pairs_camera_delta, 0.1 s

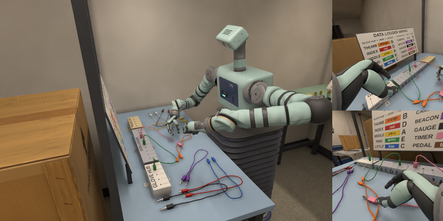R 55 133 1314, 38 85 -37, -89 23 -40, 16, tips 13 19 105, 13 59 106, 5 36 62. L 103 96 960, -16 47 87, 99 13 11, 14, tips 13 -20 104, 13 -58 105, 5 -36 62. Base. Camera 1535, -5 -91 -40

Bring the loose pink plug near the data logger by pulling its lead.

R: position x=+1 y=+5 z=-2 grip=-1 thumb thumb_x=+0 thumb_y=+0 thumb_z=+0 index index_x=+0 index_y=+0 index_z=+0 middle middle_x=+0 middle_y=+0 middle_z=+0 | L: position x=+0 y=+0 z=+0 rotation rx=-0.1 ry=+0.0 rz=+0.0 grip=+1 thumb thumb_x=+0 thumb_y=+0 thumb_z=+0 index index_x=+0 index_y=+0 index_z=+0 middle middle_x=+0 middle_y=+0 middle_z=+0 | base forward=+0 left=+0 turn_left=+0.0
